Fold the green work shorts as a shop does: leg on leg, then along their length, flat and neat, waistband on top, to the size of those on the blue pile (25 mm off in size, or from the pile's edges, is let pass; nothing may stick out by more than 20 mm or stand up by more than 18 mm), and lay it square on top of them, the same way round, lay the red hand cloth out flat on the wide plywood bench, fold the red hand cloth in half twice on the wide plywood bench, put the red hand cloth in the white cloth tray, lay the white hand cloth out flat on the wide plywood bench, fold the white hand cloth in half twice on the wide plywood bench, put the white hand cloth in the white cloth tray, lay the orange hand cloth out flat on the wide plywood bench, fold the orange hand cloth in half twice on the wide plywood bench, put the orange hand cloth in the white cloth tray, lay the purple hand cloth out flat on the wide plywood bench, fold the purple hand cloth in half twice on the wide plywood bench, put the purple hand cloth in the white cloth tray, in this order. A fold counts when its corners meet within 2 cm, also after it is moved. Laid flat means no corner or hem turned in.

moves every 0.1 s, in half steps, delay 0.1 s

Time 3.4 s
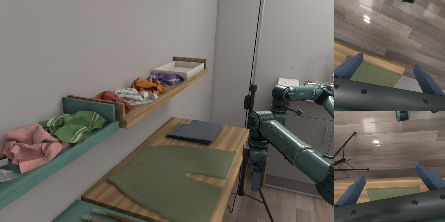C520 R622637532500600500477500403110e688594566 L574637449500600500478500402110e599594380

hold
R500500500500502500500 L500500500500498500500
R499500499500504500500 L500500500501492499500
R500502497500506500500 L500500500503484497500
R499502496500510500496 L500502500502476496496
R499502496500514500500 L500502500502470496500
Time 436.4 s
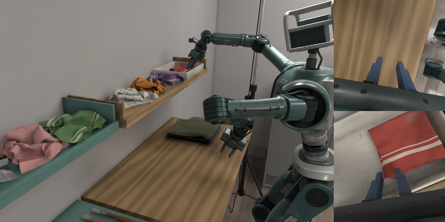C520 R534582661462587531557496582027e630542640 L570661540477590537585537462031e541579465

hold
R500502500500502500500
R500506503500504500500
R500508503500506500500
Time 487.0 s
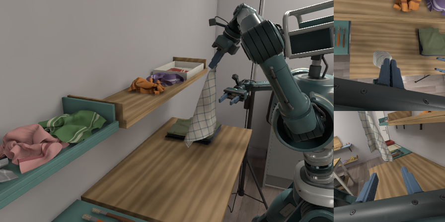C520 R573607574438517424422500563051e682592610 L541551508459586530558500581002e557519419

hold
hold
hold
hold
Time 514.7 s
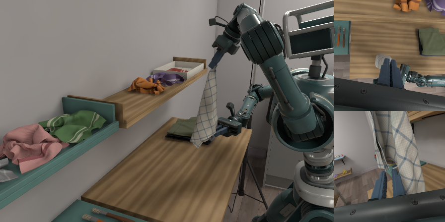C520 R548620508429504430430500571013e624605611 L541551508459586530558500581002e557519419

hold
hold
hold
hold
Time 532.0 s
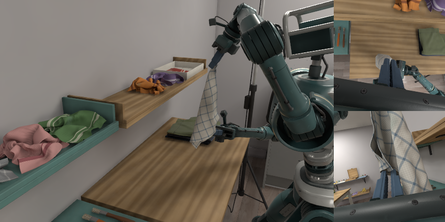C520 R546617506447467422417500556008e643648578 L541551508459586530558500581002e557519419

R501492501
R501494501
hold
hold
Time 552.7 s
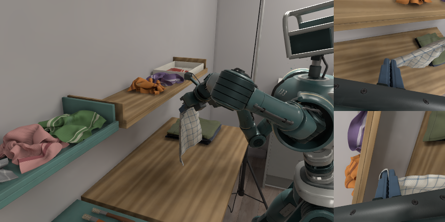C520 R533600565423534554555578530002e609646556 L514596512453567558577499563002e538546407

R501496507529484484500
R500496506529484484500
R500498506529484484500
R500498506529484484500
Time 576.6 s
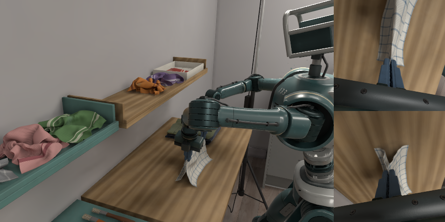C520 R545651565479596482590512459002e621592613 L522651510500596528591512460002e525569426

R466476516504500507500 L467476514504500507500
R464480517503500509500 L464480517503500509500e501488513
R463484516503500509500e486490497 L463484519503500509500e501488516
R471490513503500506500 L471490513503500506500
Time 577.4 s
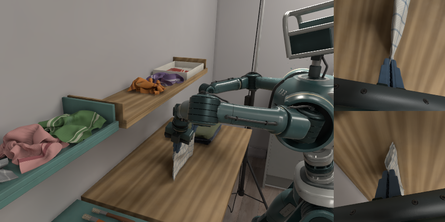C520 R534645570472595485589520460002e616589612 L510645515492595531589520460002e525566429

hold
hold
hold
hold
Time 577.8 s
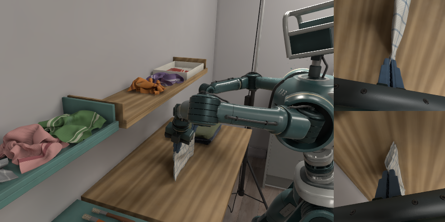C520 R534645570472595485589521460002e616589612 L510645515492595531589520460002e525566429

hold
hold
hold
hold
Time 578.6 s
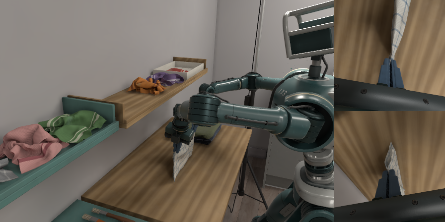C520 R534645570472595485589521460002e616589612 L510645515492595531589520460002e525566429

hold
hold
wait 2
R506504497 L506502497
R511508495500500503500 L511508495503500503500
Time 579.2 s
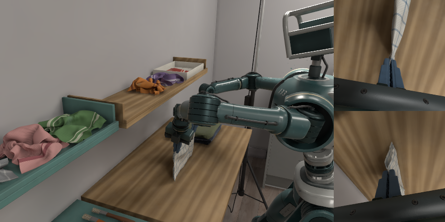C520 R534645570472595485589521460002e616589612 L510645515492595531589520460002e525566429

R520514492501500507500 L519514491503500506500
R530520488503498509500 L527520488504500507500
R533526486503498509500 L530524485504500507500
R533528486504500507500 L532526484503500509500
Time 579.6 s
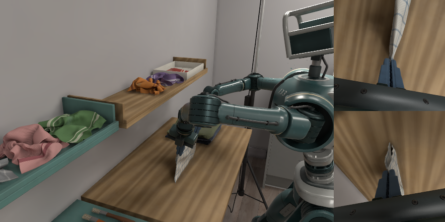C520 R538648568468594486589525461002e620590614 L514648513489594533589524461002e526567427

R533528486504500507500 L533528486503500509500
R533528486504500507500 L534530484504500507500
R532530487503500506500 L533530486503500506500
R530532485503500506500 L532532487503500506500
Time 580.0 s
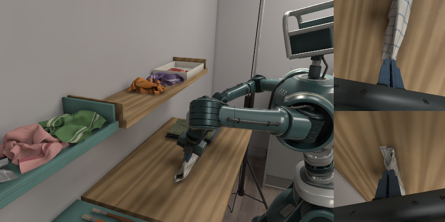C520 R546654565462592488587531462002e626593615 L522654510483592536587531461002e526569424

R532534487503500506500 L530532485503500506500
R530532488503500506500 L529532487503500506500e499524499
R529532487503500506500 L529532487503500506500
R530534488503500506500 L530532488503500506500
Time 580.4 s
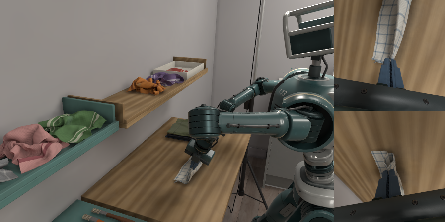C520 R552661562458590490586535462002e631597615 L529661507479590537585536462002e525574423

R530532488501500504500 L530532485
R530532485501500504500 L530532485503500503500
R530534485e511512498 L532532487
R532532487503502503500 L532532487501502504500e505544490
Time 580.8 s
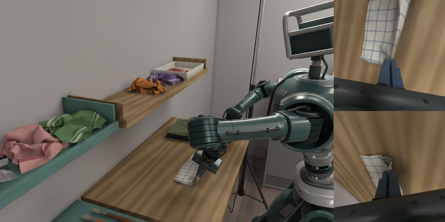C520 R559668559455589491584539463002e635601615 L535668504476589539584539463002e525582422

R532530487501500504500 L532532487e509554486
R529528487501500504500 L529528487501500504500
R522520491 L520518489
R513512493 L513512493501500501500
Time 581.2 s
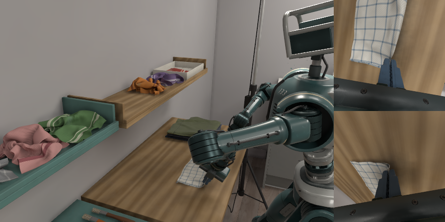C520 R566675556453588492583542463002e638604615 L542675501474588540583542463002e527592420

R506506497 L506506497
hold
L500500500
hold
L500500500500500500510
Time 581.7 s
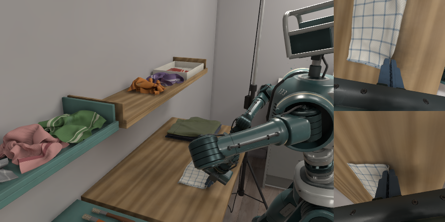C520 R568677555452588493583542463002e639606614 L544677500473588540583542463002e527594419

L500500500500500500504
L500500500500500500505
L500498500
L501496501500500500512
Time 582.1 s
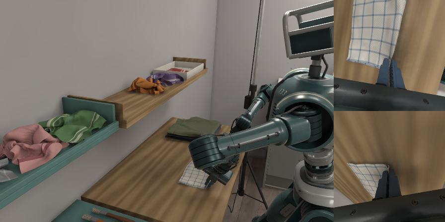C520 R568677555452588493583542463002e639606614 L544677500474588540583542463009e527594419

L501496501
L503494500500498500507
L506490497
L507486496499500499507
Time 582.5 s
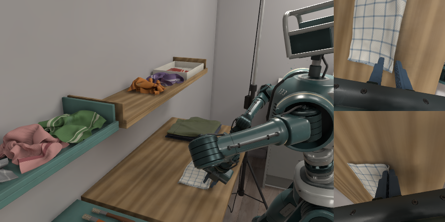C520 R568677555452588493583542463002e639606614 L544675500473588540583542464023e527594419

L509480495497502497500
L511474495499500496500
L510476496
L506484497499500499500
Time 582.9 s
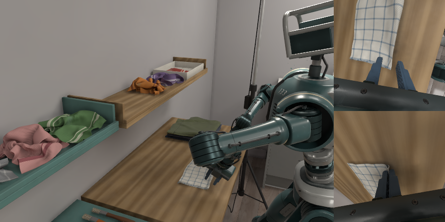C520 R568677555452588493583542463002e639606614 L547670499475588539584540463031e527591418

L504492499
L500498500500500500503
hold
L500500500
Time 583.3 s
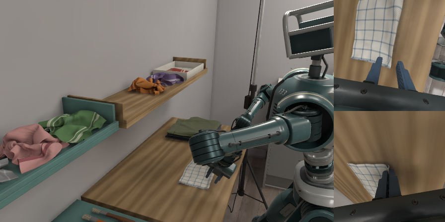C520 R568677555452588493583542463002e639606614 L547669499476589539584539463034e527590418

hold
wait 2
R497488497499502499500 L493492493502502496500
R493474496494504497500 L486482483503502492504e507470461
R485454492490508493500 L479470465506504486500e521458429
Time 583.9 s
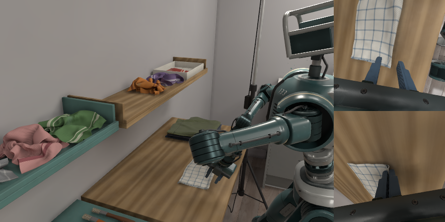C520 R567676555453588492583541462002e638605614 L547668498477589539584539462034e527589416

R480438491486510488500 L470458454509506483504e540462399
R481428488484512485500 L469452455512506481500e547462398
R482428490482514484500e487484504 L471454464512508478503e549466418
R483432494481516485500e480468502 L478460479513506479500
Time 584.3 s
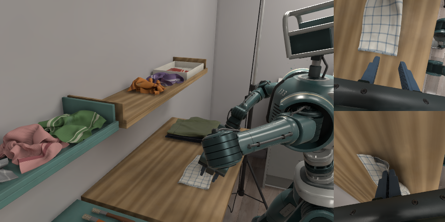C520 R564663553459590487583531453002e635600616 L541660490489588546587530462042e535580397

R486438494482520487500 L486464491513504482500
R487436495482524487500 L489466497510504485500
R489438497484528485500 L490470501510504488504
R487440498484528485500 L493472504512504489500
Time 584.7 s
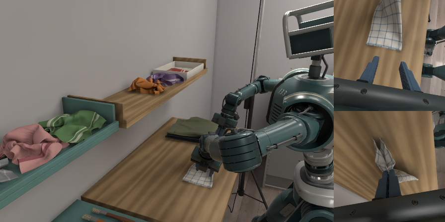C520 R561648551466592480577514437002e631594616 L537651487504584554589522461045e541576388

R489442497483528488500 L491472503513504488500
R490442498483530488500 L493472501512502486500
R490444498482530487500 L494476503510502488503
R490446498482528487500 L496478504510502488500
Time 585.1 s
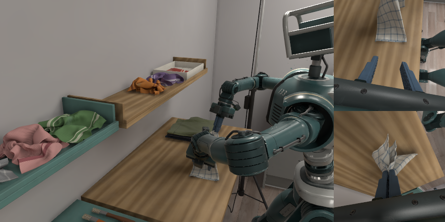C520 R558635551471592475561498421002e628589616 L535645487513578562590517461049e544577384

R492448497482528487500 L496478504512502486500
R493452498483528488500 L496478504513504488500
R494456500485528487500 L494480503512504489503
R496458498484530485500e494480500 L496482504512502489500
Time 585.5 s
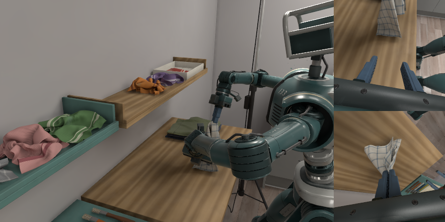C520 R556624551474591469541482411002e626586616 L534640488521570568591512460052e546578383

R499460499484530485500 L497482506512502489500
R500462500485528487500 L497484506510502490500
R501464501485528487500 L497484508509500492500
R501464504485528484500 L500484511509500492500
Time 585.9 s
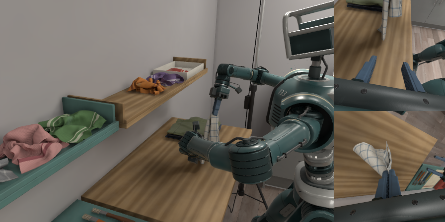C520 R556614550476590464518467407002e626582616 L533636489528562573591508459055e546580383

R503464506485528484500 L501484513507500493500
R503464506485530484500 L504486516507500493500
R504464507486530485500 L504486519510500493500
R504468510486528485500 L504486519510500493500
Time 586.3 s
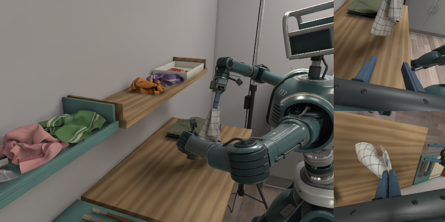C520 R556606551478588459493456410002e626580616 L534632492531556577591505460055e545581384

R504470510486528485500 L504488519509500492500
R503470509485528484500 L504488521509500492500
R504474510485528484500 L506490521509500495500
R505478509486530485500 L506490521509500495500
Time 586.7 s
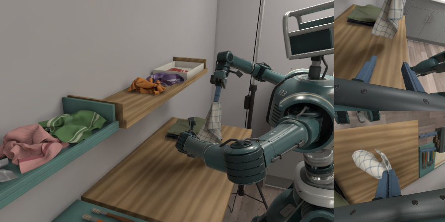C520 R557599553478586454468449420002e628578617 L534630496534548581592503460055e543583385

R505482509486530485500 L508490520509502492500e490504512
R504486507484528485500 L506492519509502492500e490502512
R503490509484528485500 L505494517510500493500
R501494507485528484500 L506496519509500495500
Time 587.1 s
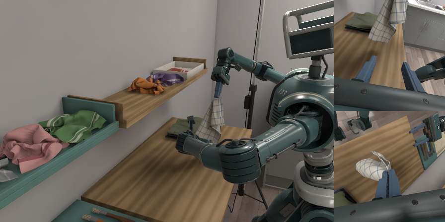C520 R558595555477583449446446436002e632577618 L536627501537541583591501459055e541584388

R503496506484526482500 L507496516507500496500
R504498504482524481500 L507496516506500497500
R504498504482524481500 L507498516506500497500
R504498504482526481500 L506496519506500497500
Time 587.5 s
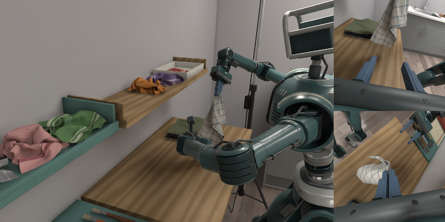C520 R559594557477579444428447456002e634577618 L537627505538535586591500459055e540586390

R504498504482524481500 L505496517506500497500
R504498504482524481500 L507498516504500499500
R503498503482524481500 L507498516504500499500
R503496503481524480500e518496502 L508496517506500497500
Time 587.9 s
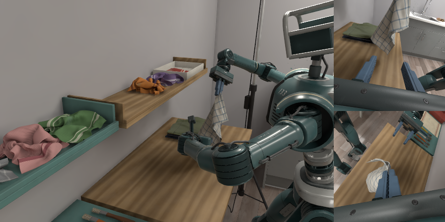C520 R560594558477574437414454478002e638578619 L539626508539531587591500459055e539588392

R503496506482524481500 L505498517506500497500
R503496506482524481500 L505498517506500497500
R503498503482526481500 L508498517506500497500
R503498503482526481500 L508498517506500497500
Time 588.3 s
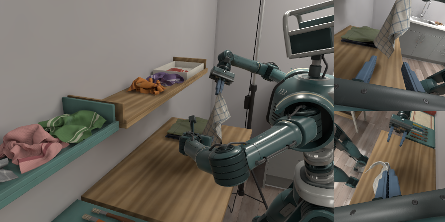C520 R560593559475569432406467500002e641578619 L540625512540526588591500459055e537590395

R503498503482524481500 L508498517504500496500
R504498504482524481500 L506496519506498497500
R504498504482524481500 L508498517506498497500
R503498503484524482500 L509498516506500497500
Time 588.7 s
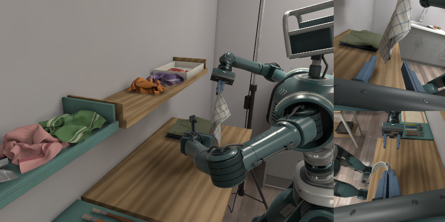C520 R561592559471563428404482523002e646579619 L542625516540522589591500459055e536593397

R500498503484522482500 L507498516
R500498503486516488500 L504500513503500500500
R501500501492510494500 L503500509503500500500
R501500501497504497500 L503500503501500499500
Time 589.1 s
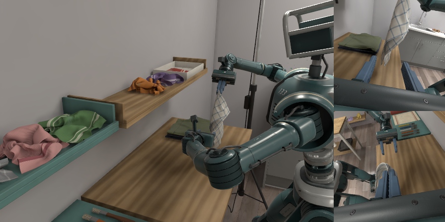C520 R561592560467558425408497539002e649579619 L543625520540518590591500459055e535595399

hold
hold
hold
hold
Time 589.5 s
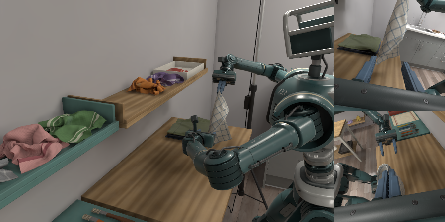C520 R561592560466557425409499540002e650579619 L543625520540518590591500459055e535596399

hold
hold
hold
hold
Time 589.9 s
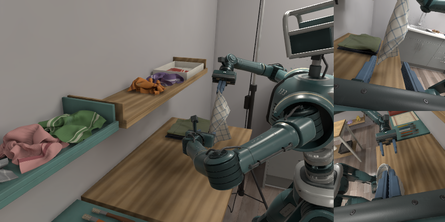C520 R561592560466557425408499540002e650579619 L543625520540518590591500459055e535596399

hold
hold
hold
hold
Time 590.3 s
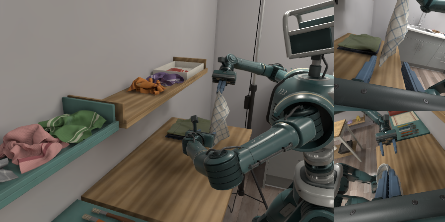C520 R561592560466557425408499540002e650579619 L543625520540518590591500459055e535596399

hold
hold
hold
hold
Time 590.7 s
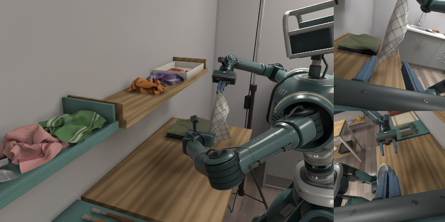C520 R561592560466557425408499540002e650579619 L543625520540518590591500459055e535596399

hold
hold
hold
hold
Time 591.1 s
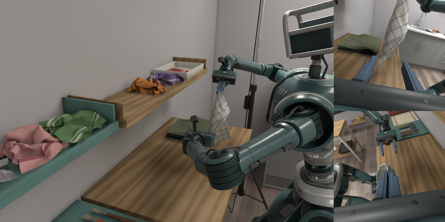C520 R561592560466557425408499540002e650579619 L543625520540518590591500459055e535596399

hold
hold
hold
hold
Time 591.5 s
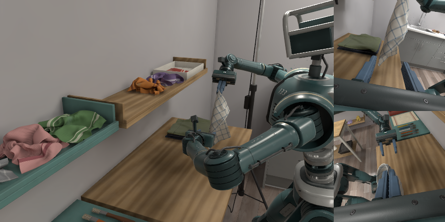C520 R561592560466557425408499540002e650579619 L543625520540518590591500459055e535596399

hold
hold
hold
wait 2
R500498500503498500500
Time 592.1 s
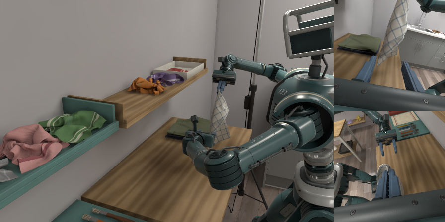C520 R561592560466557425408499540002e650579619 L543625520540518590591500459055e535596399

R500498500507494504500
R501496501514486509500
R501494501518480510500
R501494501522478512500
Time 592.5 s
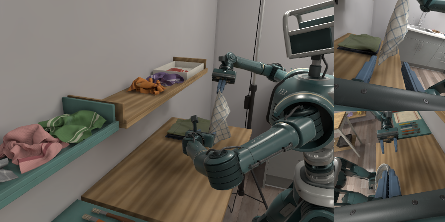C520 R562591560469562427406492533002e648579619 L544625520540518590591500459055e535596399

R501496501524476514500
R501494501524476514500
R501494501522476512500
R501494501522476515500
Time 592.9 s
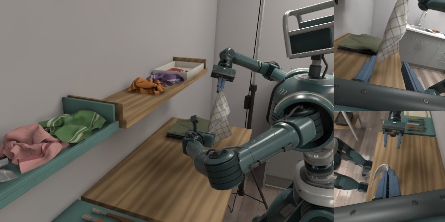C520 R562590561475571434403478513002e643577619 L543625520540518590591500459055e535596399

R500496503522476515500
R501496504524476514500
R501496504524476514500e483484497
R500496503524476514500
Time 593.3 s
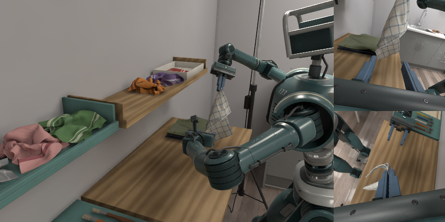C520 R562589562479580443406468490002e638575619 L543625520540518590591500459055e535596399

R500496503522476512500
R500496503521474513500
R500496503518472513500
R501496501515470510500
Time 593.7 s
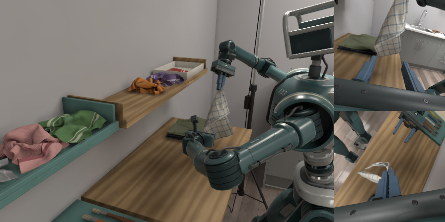C520 R562588562480586453414462466002e634572618 L543625520540518590591500459055e535596399

R503496503514468509500
R503496503514468509500
R501496501512468507500
R501496501511466509500
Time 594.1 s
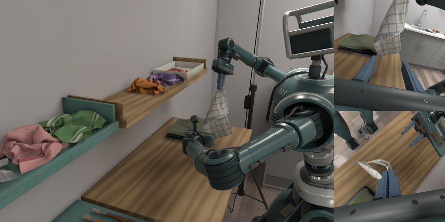C520 R563587563485590459428461443002e631571617 L543625520540518590591500459055e535596399

R503496503511466509500
R503496503512468507500e487490495
R501496504512468507500
R501496504514468509500
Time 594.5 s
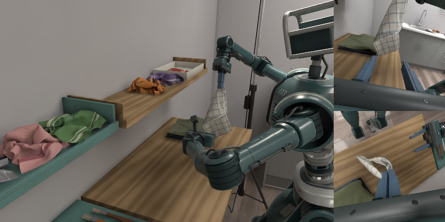C520 R563586563490593464447464423002e627570616 L544625520540518590591500459055e535596399

R501498504512468510500
R503498503511466509500
R501498504512466507500
R501496504512468507500
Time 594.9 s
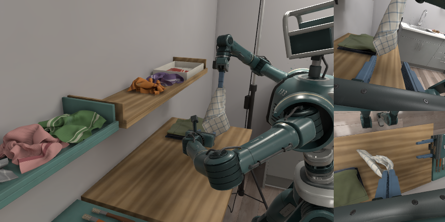C520 R563586564492595470471469409002e625569615 L544625520540518590591500459055e535596399

R501496504512468507500
R501498504511468509500
R500498503511468509500e501486499
R500498503512466507500e503476497
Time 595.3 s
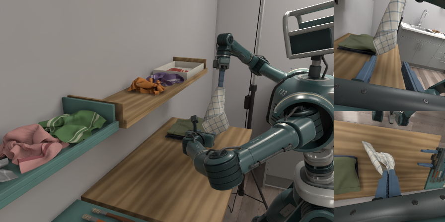C520 R564585565492597477497476403002e622569614 L543625520540518590591500459055e535596399

R501498504511466506500
R503498503508466506500e504486499
R501498501507466504500e503482497
R501498501506464503500
